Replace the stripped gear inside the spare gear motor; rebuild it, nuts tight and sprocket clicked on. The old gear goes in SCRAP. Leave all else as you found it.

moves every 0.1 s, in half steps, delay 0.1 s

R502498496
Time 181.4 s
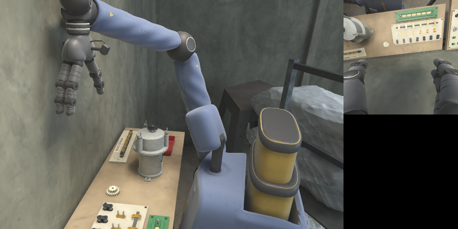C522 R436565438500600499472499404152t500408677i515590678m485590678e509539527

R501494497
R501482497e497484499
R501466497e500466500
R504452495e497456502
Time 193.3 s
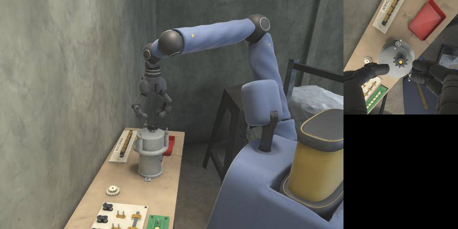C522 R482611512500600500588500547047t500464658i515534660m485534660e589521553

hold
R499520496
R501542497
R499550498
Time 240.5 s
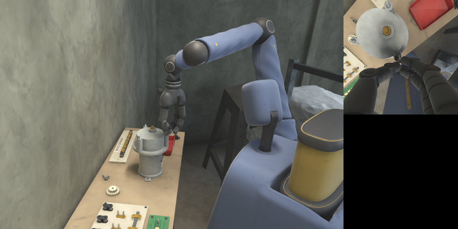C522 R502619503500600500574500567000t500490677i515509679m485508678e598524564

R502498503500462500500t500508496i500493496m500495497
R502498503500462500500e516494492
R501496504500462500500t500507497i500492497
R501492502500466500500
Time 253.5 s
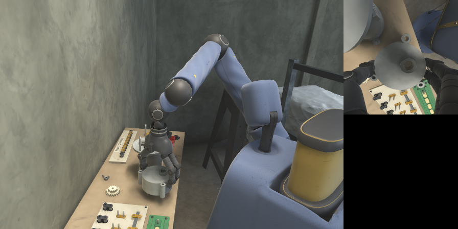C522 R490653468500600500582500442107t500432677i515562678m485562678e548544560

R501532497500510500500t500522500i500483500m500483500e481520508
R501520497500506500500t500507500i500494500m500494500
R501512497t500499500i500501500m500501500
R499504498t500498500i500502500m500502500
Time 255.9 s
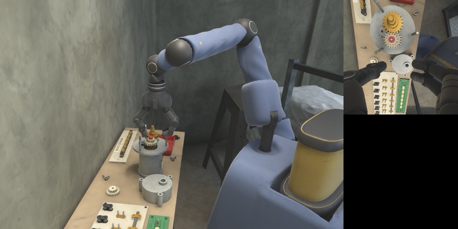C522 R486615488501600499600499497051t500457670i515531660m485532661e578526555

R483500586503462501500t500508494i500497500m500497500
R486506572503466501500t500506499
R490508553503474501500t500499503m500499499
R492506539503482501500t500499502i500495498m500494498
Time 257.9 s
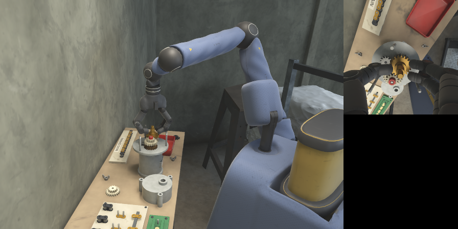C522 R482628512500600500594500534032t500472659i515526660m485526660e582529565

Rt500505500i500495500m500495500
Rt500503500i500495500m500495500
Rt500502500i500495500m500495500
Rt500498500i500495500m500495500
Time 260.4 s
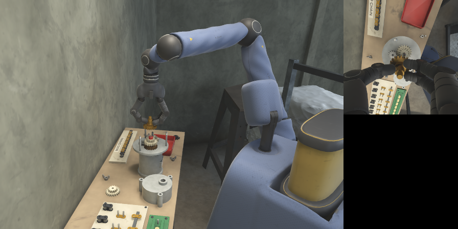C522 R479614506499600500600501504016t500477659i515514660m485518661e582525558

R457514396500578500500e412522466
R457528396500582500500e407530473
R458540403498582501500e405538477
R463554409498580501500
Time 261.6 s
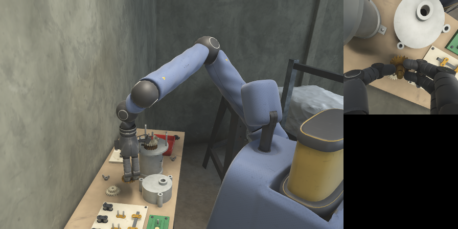C522 R463655468500600500531500405016t500478659i515514660m485518661e538545548

R502558499e473532518
R501540497e480524513
R502530499t500505497i500497498m500494496e487518509
R503520501t500501500i500499500m500499500
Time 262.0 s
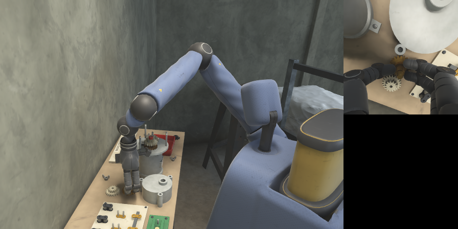C522 R463667468500600500531500405016t500477659i515514660m485518661e532552551

R500510500t500499500i500501500m500501500
Rt500497500i500503500m500503500
Rt500496500i500505500m500504500
Rt500494500i500509500m500507500
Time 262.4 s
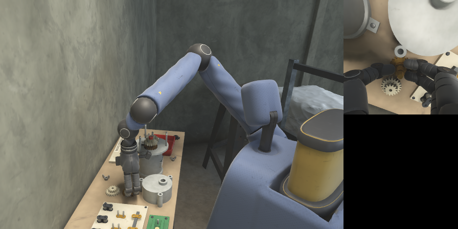C522 R463669469500600500531500405019t500476659i515516660m485519661e531553551

Rt500496500i500510500m500507500
Rt500498500m500505499
hold
R502498499t500501500
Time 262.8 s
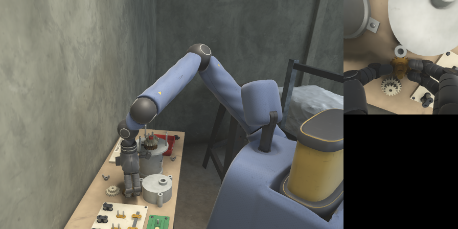C522 R463669469500600500531500405032t500471659i515526660m485526660e531553551

R502490499
R502468499
R501444497500498500500t500498500i500502500m500502500
R502422499500494500500
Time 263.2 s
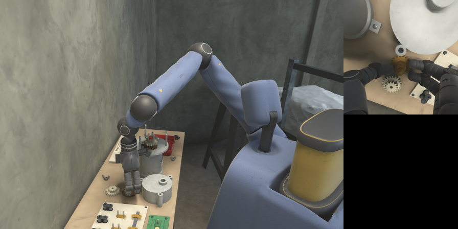C522 R463665469500600500531500405032t500472659i515527660m485527660e532552551

R504404502500486500500e548450482
R506390508500478500500e562438477
R510384515500472500500e569438477
R515388526502472499500e573444482
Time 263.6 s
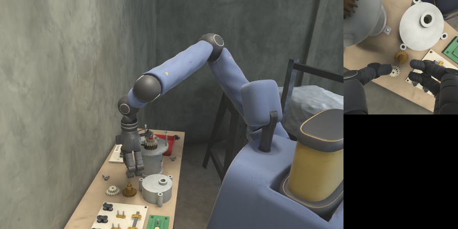C522 R464644470499600500543500410036t500470659i515528660m485529660e542542548

R523402538502474499500e573450490
R528416549499476498500e574456503
R533432560499478498500e574466513
R538450571502484499500e571476527
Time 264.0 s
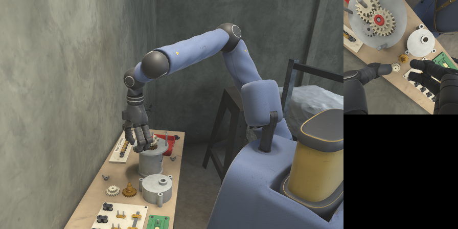C522 R469625479500600499559499419036t500470659i515529660m485529660e559530546

R541468576502490499500e565484536
R540486574502496499500e557492541
R534496564
R527500547
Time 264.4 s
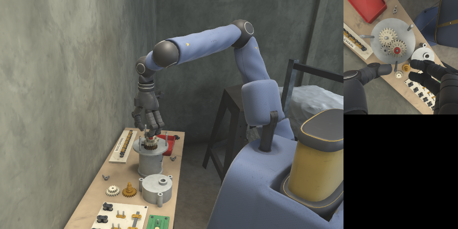C522 R478619496500600499564500423036t500470659i515529660m485529660e573527554

R517500529
R509502513
hold
hold
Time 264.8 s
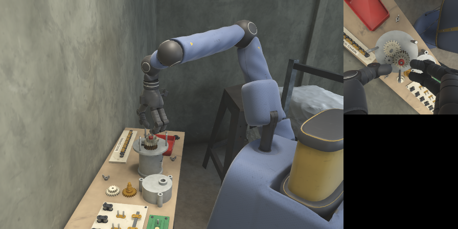C522 R481620502500600500564500423036t500470659i515529660m485529660e578527559

hold
R501518497500504500500
R501536497500508500500
R501542497500508500500
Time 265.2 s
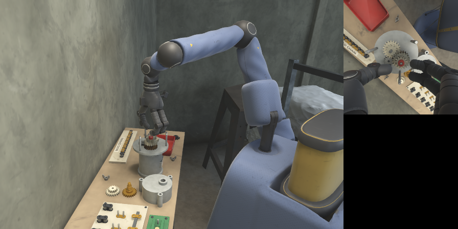C522 R481622502500600500563500422036t500470659i515529660m485529660e578528560

R501534497
R501522497
R501514497
R501508497
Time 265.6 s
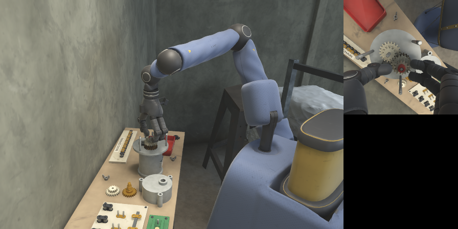C522 R481629502500600500561500420036t500470659i515529660m485529660e574532564

hold
hold
Rt500505500i500496500m500496500
Rt500506500i500495500m500495500
Ri500495500m500495500
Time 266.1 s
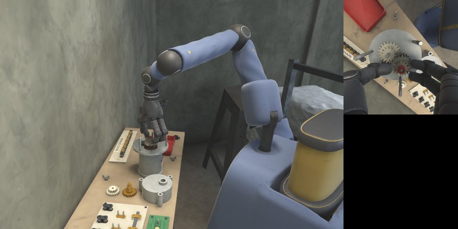C522 R481630502500600500561500420034t500471659i515528660m485528660e574532565

R499498496t500503500i500495500m500495500
Rt500497500i500495500m500495500
Ri500495500m500495500
Rt500500499i500500499m500500499
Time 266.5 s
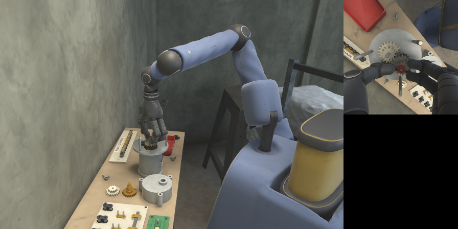C522 R481630502500600500561500420025t500475659i515522660m485522660e574532565

Rt500503499i500499499m500499499
Rt500505498i500498498m500498498
Ri500497498
Rt500505498i500495498m500495498
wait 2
R501478497e511488488
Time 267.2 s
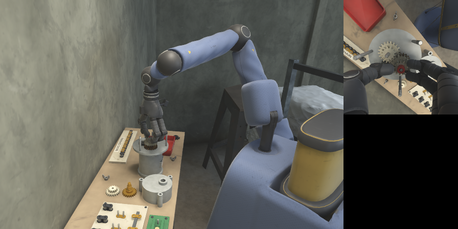C522 R481630501500600500561500420024t500474658i515521660m485522660e574532565

R501458497
R501446497500502500500
R498446501500504500500
R496442515500508500500e530474465
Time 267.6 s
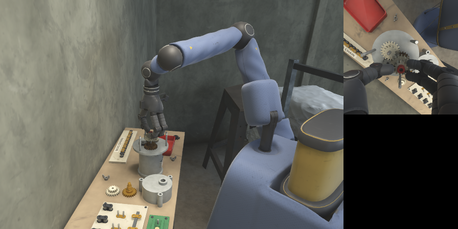C522 R481623502500600500560500420024t500474659i515521660m485521660e577529562

R491444533502512499500e542464452
R483460560502518499500e535474469
R475484584501520502500e514494500
R471508607500522500500
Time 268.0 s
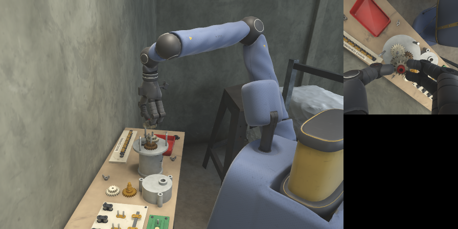C522 R479612509500600500553500415024t500474659i515521660m485521660e584523554

R471522614500522500500
R468534611503524501500
R471542607503524501500e484526540
R474552597503524501500
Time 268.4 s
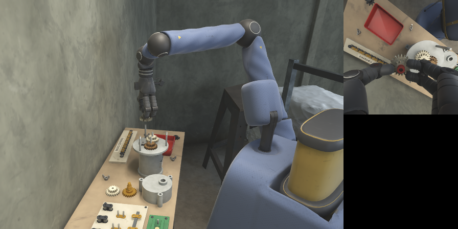C522 R473617533500600499538499408024t500474659i515521660m485521660e583527562

R477560588503522501500
R478572578503522501500
R480580567503522501500
R484590554503520501500e478550556
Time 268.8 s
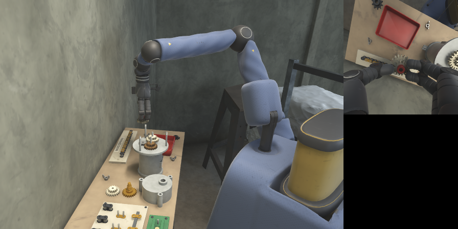C522 R468630553501600499522499402024t500474659i515521660m485521660e578535572

R489596544501520502500e479552555
R492596532501520502500e479554555
R495594521501520502500e477554552
R495582511501518502500e479548543
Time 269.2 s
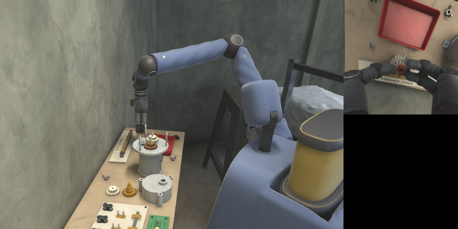C522 R465650563501600499507499400024t500474659i515521660m485521660e574545583

R498566504501514502500
R500548500501508502500
R502532499500504500500t500504498i500497499m500497499
R501520497500502500500t500501500i500499500m500499500
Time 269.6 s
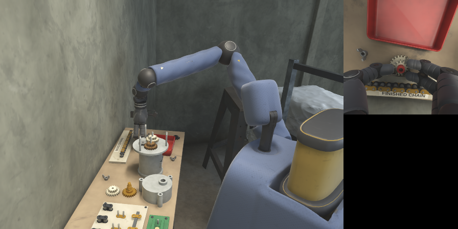C522 R464666565500600500496500400024t500474659i515521660m485521660e570554590

R501512497t500499500i500501500m500501500
R501506497t500497500i500502500m500502500
Rt500496500i500504500m500504500
Rt500496500i500507500m500507500
